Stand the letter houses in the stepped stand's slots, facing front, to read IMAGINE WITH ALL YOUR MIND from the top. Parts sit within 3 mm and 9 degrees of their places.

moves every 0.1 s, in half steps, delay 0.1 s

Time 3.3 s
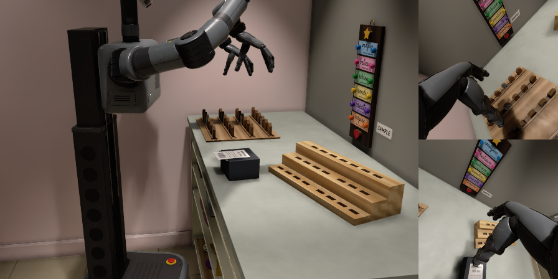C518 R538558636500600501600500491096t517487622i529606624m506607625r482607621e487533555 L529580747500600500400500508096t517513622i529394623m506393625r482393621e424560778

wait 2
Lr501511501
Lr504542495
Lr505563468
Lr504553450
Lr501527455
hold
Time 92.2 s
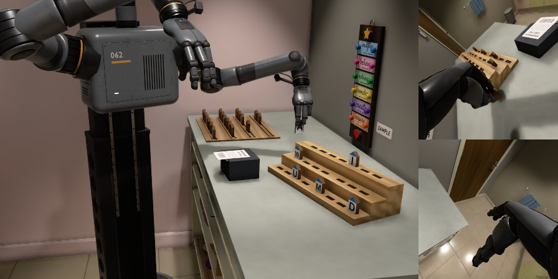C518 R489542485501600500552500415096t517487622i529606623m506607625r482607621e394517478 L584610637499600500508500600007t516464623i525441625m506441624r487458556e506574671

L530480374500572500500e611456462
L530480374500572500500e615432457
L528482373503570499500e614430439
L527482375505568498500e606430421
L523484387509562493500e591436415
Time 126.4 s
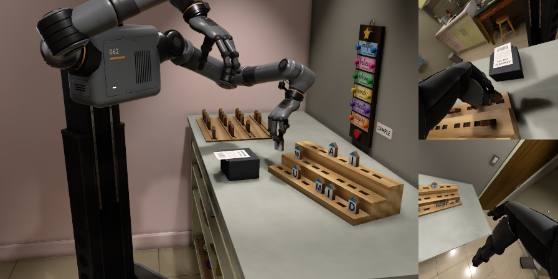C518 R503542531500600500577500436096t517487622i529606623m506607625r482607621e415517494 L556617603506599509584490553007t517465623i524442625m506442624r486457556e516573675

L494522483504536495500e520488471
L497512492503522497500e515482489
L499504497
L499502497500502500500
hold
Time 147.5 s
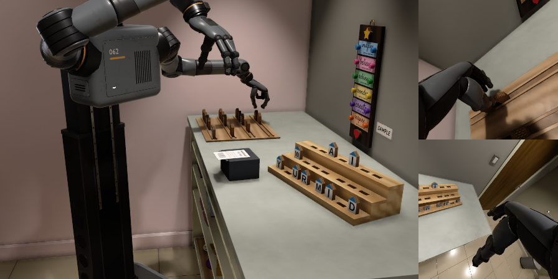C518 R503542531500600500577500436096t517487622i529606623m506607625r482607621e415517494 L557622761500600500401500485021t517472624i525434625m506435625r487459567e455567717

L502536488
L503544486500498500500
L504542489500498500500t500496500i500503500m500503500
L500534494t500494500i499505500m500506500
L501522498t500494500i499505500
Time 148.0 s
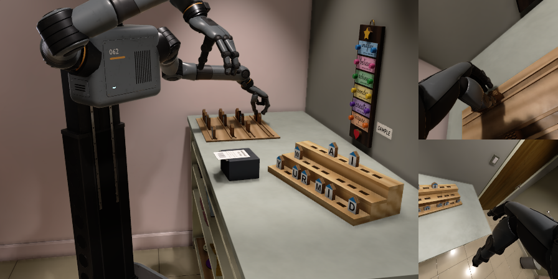C518 R503542531500600500577500436096t517487622i529606623m506607625r482607621e415517494 L557632758500600500401500484019t517471624i525436625m506436625r487459567e456571714

Lt500494500i499506500m500506500
Lt500495500i499506500m500506500
L500500500t500500499i499506500m500501500
Lt501490496i500505498m500505497r500500499
Lt502479492i499508496m500508495r500500497
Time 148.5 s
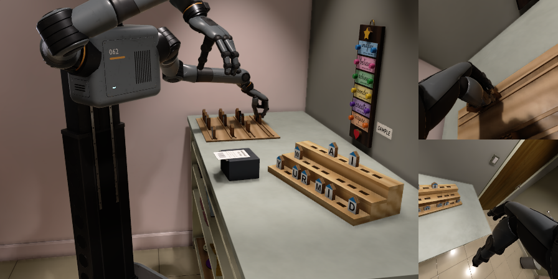C518 R503542531500600500577500436096t517487622i529606623m506607625r482607621e415517494 L557634758500600500401500484010t517468624i524442626m506441626r487459567e456572714

L498498499t504471488i499511494m500512493
L498480493t504473489m500511494r500500497
L500464483500502500500m500512494r500500497
L501458453500518500500t503475490r500500497
L501460421500536500500i499513495r500500497
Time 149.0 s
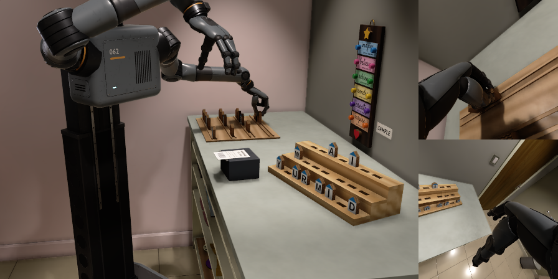C518 R503542531500600500577500436096t517487622i529606623m506607625r482607621e415517494 L557629756500600500401500486007t517465623i525441624m506442624r487459562e453570715

L501464399500550500500
L502466385500558500500r500500497
L503470377499560502500
L501472376499562502500
L501474376498562499500r500499498
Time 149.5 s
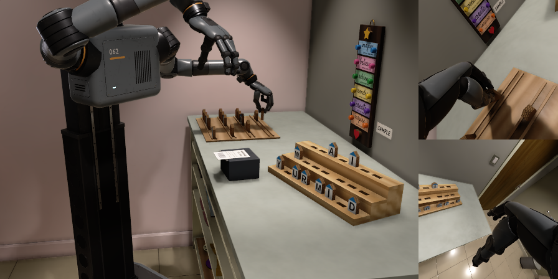C518 R503542531500600500577500436096t517487622i529606623m506607625r482607621e415517494 L558620727500600501406499533007t517465623i525441624m506442624r487459558e450567716

L502476374498562499500e524490505
L504478375499562502500e535488505
L504480375499562502500r500498499e544492502
L504482375497562501500e552496499
L504482375498560499500
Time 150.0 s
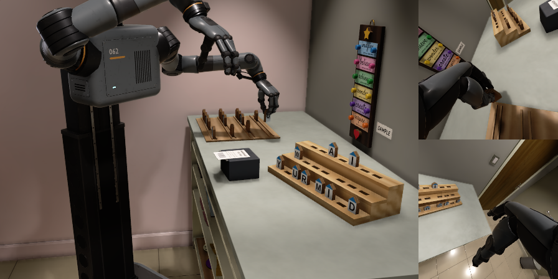C518 R503542531500600500577500436096t517487622i529606623m506607625r482607621e415517494 L559614691500600501443499582007t517465623i525441624m506442624r486457556e459565717

L503482372500560500500
L502484374499560502500
L501486376499560502500
L503488377498560499500
L503490377498560499500
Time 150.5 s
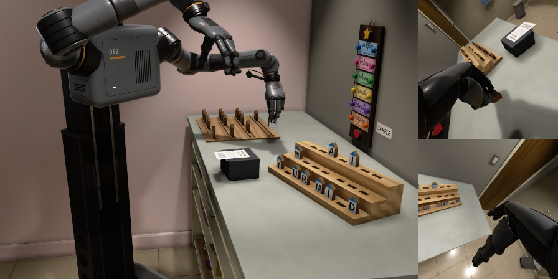C518 R503542531500600500577500436096t517487622i529606623m506607625r482607621e415517494 L560610660500600501490499600007t516465623i525441624m506442624r486457556e480563713

L501490376500560500500
L502492374500560500500
L504496375498560499500
L503500377498560499500
L504504375500558500500
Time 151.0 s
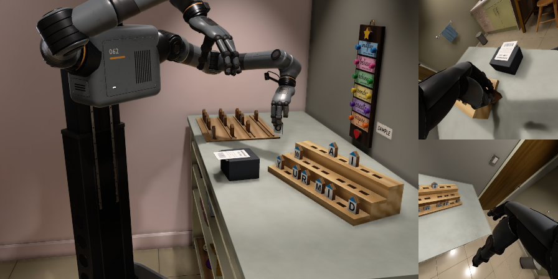C518 R503542531500600500577500436096t517487622i529606623m506607625r482607621e415517494 L561609627500600501545499589007t516465623i525441624m506442624r486457556e506562696

L502510374503560499500
L501516376506558496500
L501524389509552493500
L498532411511544489500
L498536444510534491500
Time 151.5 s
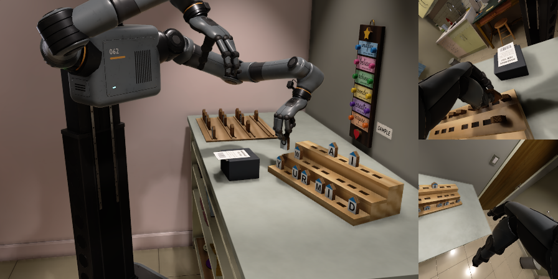C518 R503542531500600500577500436096t517487622i529606623m506607625r482607621e415517494 L561614596504600506584494554007t516465623i525441624m506442624r486457556e523568665

L498534471507524494500
L499522491502512494500t505475490
L500510500
hold
L499500502500500500500
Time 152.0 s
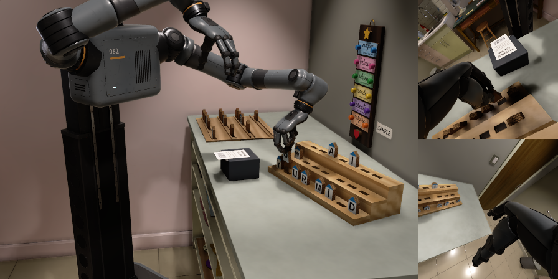C518 R503542531500600500577500436096t517487622i529606623m506607625r482607621e415517494 L561620590509599509590488541007t517465623i525441624m506442624r486457556e524569659

L500500500
hold
hold
hold
hold
L501526498510504491500
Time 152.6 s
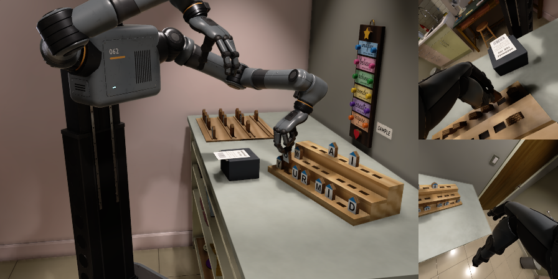C518 R503542531500600500577500436096t517487622i529606623m506607625r482607621e415517494 L561620590509599509590488541007t517465623i525441624m506442624r486457556e524569659

L501550496521508485500
L497550492523506479500
L492532488521504478500
L488520487514502486500
L491512486
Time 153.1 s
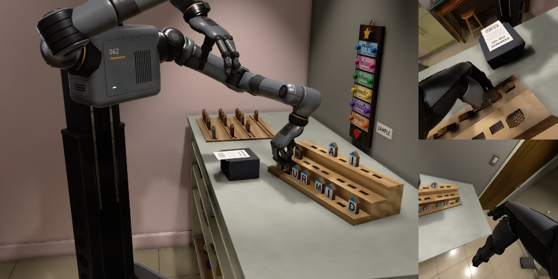C518 R503542531500600500577500436096t517487622i529606623m506607625r482607621e415517494 L561630589525593526589467533007t517465623i525441624m506442624r486457556e523571653

L495508490497500501500
L500506496492500505500
L504504506482498512500
L509502514474498518500
L512506518472498521500
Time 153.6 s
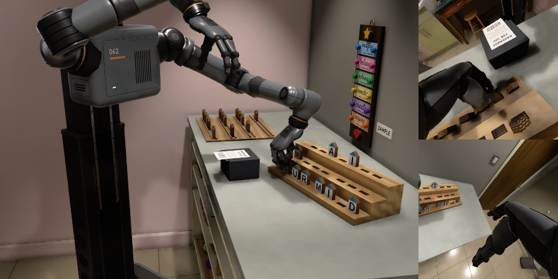C518 R503542531500600500577500436096t517487622i529606623m506607625r482607621e415517494 L561632588518597515590478537007t517465623i525441624m506442624r486457556e523572655

L513508516477498521500
L509506510486500514500
L503502503493500506500
L500500500
hold
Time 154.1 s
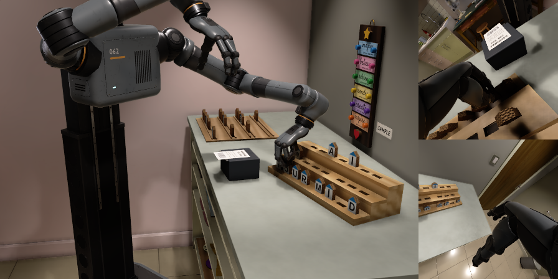C518 R503542531500600500577500436096t517487622i529606623m506607625r482607621e415517494 L562633590507600503592492539007t517465623i525441624m506442624r486457556e522573656

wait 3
L500500500
hold
hold
Lt502487496i499507498m500506498
Lt500501500i500501500m500501500
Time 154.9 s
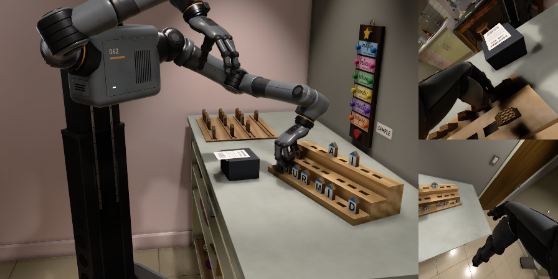C518 R503542531500600500577500436096t517487622i529606623m506607625r482607621e415517494 L562633590507600503592492539007t517465623i525441624m506442624r486457556e522573656

Li500499500m500499500
Lt500501500i500498500m500498500
Lt500501500i500497500m500497500
Lt500502500i500497500m500497500
Lt500503500i500497500m500497500
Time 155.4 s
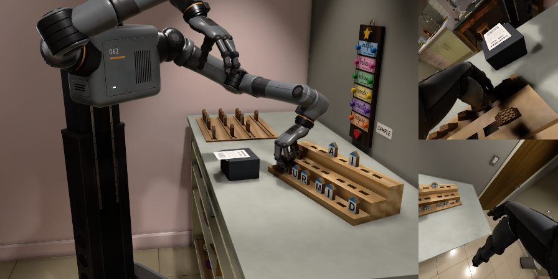C518 R503542531500600500577500436096t517487622i529606623m506607625r482607621e415517494 L562633590507600503592492539013t517468624i525438625m506439625r486457556e522573656

Lr500501502
L500500500m500498500r500502506
Lr500502507
Lr500502507
Lr500501505
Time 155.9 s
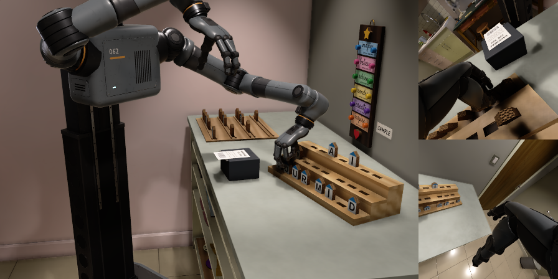C518 R503542531500600500577500436096t517487622i529606623m506607625r482607621e415517494 L563633590507600503592492539018t516470623i525436625m506436625r487459563e522573656

L498498499
L498496499r500500502
L500490500
L500480500499500502500
L500468500498500506500
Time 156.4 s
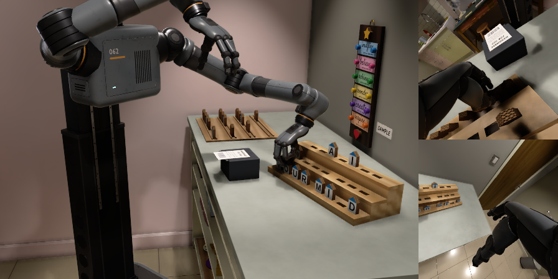C518 R503542531500600500577500436096t517487622i529606623m506607625r482607621e415517494 L562631590507600503592493539018t516470623i525436625m506436625r487460567e522572657

L501454503494500510500
L502444518494490510500t500502500i500498500m500499500
L499440547497472507500
L497448580499458504500m500499500
L494462609499450502500e460472630
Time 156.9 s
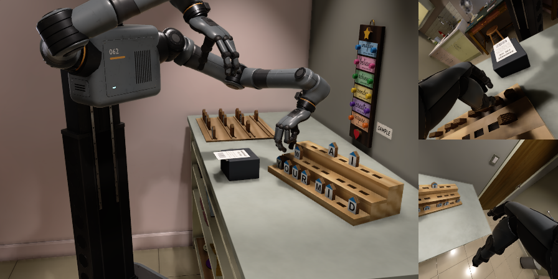C518 R503542531500600501577500436096t517487622i529606623m506607625r482607621e415517494 L562617599500600500583500555021t516472623i525434625m506435625r487460567e521569669

L494476624500446500500
L496486627500444500500
L494494624499444502500
L493498624499444502500
L494500624499446502500
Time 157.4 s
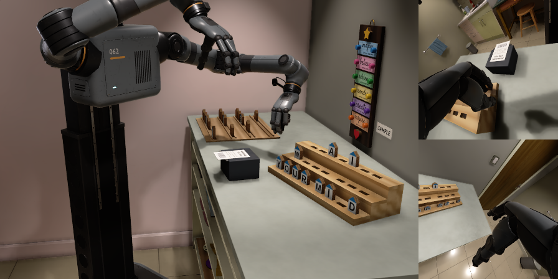C518 R503542531500600501577500436096t517487622i529606623m506607625r482607621e415517494 L561613636501600499540500591021t516472623i525434625m506435625r487460567e502558702

L495502629502446501500
L494504631502444501500
L495506629502444501500
L495506629502446501500
L495508629502446501500
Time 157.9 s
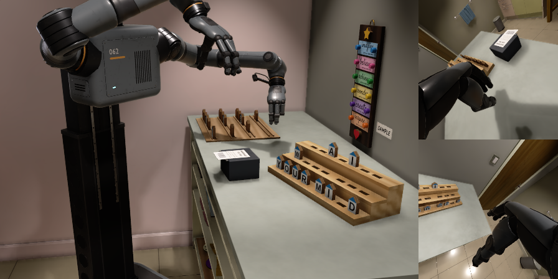C518 R503542531500600501577500436096t517487622i529606623m506607625r482607621e415517494 L559614667501600500495500600021t516472623i525434625m506435625r487460567e477557716

L495508629502444501500
L496510627500444500500e432500514
L494508624500446500500e440516505
L494510626502444501500e448530497
L494512624500444500500e457524496
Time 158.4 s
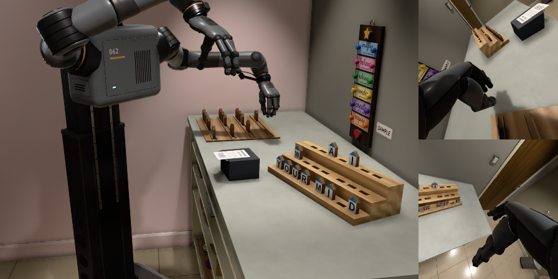C518 R503542531500600500577500436096t517487622i529606623m506607625r482607621e415517494 L558616701500600500446500584021t516472623i525434625m506435625r487460567e459561718

L496510625500446500500e469526492
L496510627502444501500e478526491
L496512625502444501500
L497512623500446500500
L494512624500446500500
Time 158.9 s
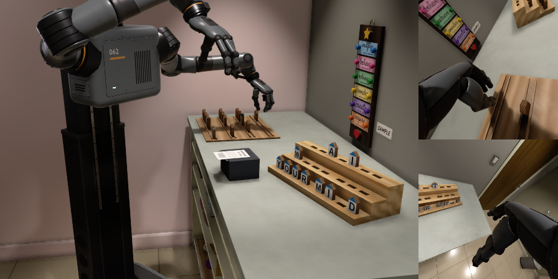C518 R503542531500600500577500436096t517487622i529606623m506607625r482607621e415517494 L556619735500600499411500546021t516472623i525434625m506435625r487460567e454566717

L497512623502444501500
L498510626503444499500
L497510617503448499500
L499510603502454501500
L500508582502464501500
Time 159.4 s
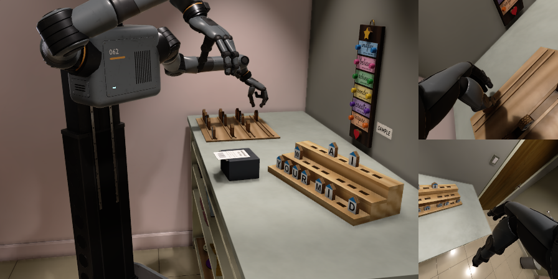C518 R503542531501600500577500436096t517487622i529606623m506607625r482607621e415517494 L554622767500600499400500499021t516472623i525434625m506435625r487460567e459565717

L501506558503474499500
L502504533503484499500
L502500516
L502498505502498501500
hold
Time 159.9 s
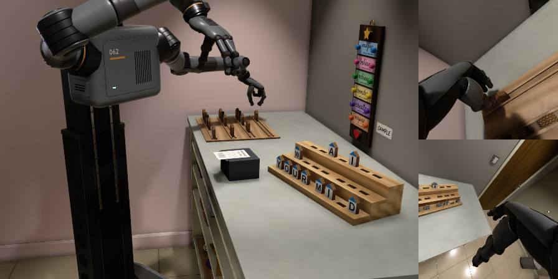C518 R503542531500600500577500436096t517487622i529606623m506607625r482607621e415517494 L554623776500600500401500485021t516472623i525434625m506435625r487460567e464564717

L501500498500500500500
hold
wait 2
L503518493
L503536486
L503544486500498500500e500514494
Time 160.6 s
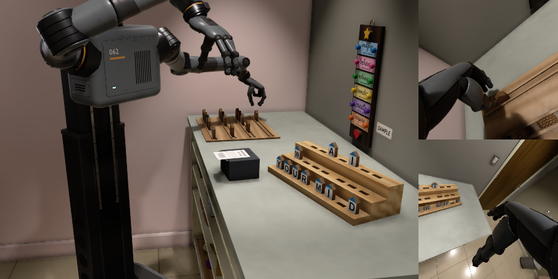C518 R503542531500600500577500436096t517487622i529606623m506607625r482607621e415517494 L555625775500600500401500485021t516472623i525434625m506435625r487460567e464566716

L504542489t500497500i500503500m500503500
L503532493t500495500i499505500m500506500
L499520497i499505500
L497510501t500495500i499506500m500506500
Lt500496500i499506500m500506500
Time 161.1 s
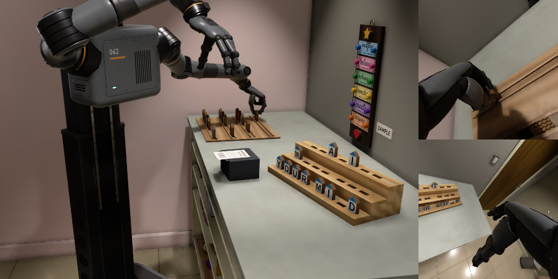C518 R503542531500600500577500436096t517487622i529606623m506607625r482607621e415517494 L555634773500600500401500484012t516468624i525439625m506440625r487460567e465568715

Lt500501500i499506500m500501500
L500500500t501495499i500503499m500503499
Lt502484495i500506497m500507496r500500498
L500498500t503474490i499509495m500511494r500500497
L499482497t503473489i499512495m500512494
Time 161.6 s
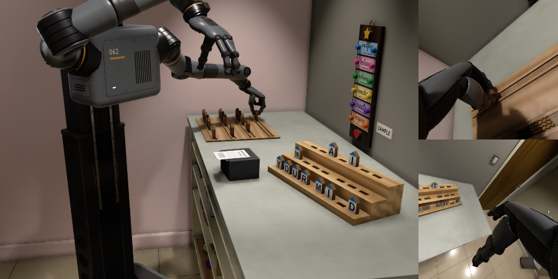C518 R503542531500600500577500436096t517487622i529606623m506607625r482607621e415517494 L555634773500600500401500484008t517467624i524442625m506443625r487460566e465568715

L502466490500502500500i499513495m500513494r500500497
L503456465500510500500i499514495r500500497
L507454438500520500500
L510456420500530500500r500500497
L512460408498536499500
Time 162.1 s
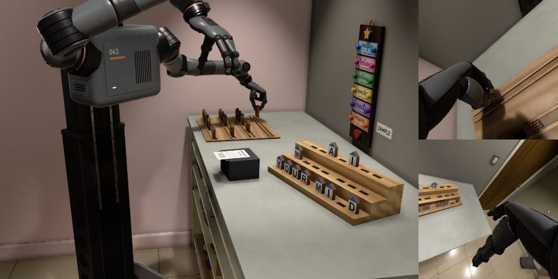C518 R503542531500600500577500436096t517487622i529606623m506607625r482607621e415517494 L556624764500600501400500494007t516465623i524442625m506442625r487460561e458566717

L513462402498536499500
L516464399500538500500r500499497e485488505
L514466398500538500500
L514468398497538501500
L514470398497538501500
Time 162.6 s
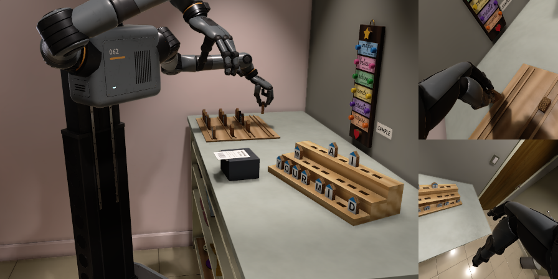C518 R503542531500600500577500436096t517487622i529606623m506607625r482607621e415517494 L560615738500600501404500528007t516465623i524442625m506442625r487459557e454564718

L514470398500538500500r500498499
L514470398500538500500
L514472398497538501500
L514472398497538501500e530490501
L515472401500536500500e534490500
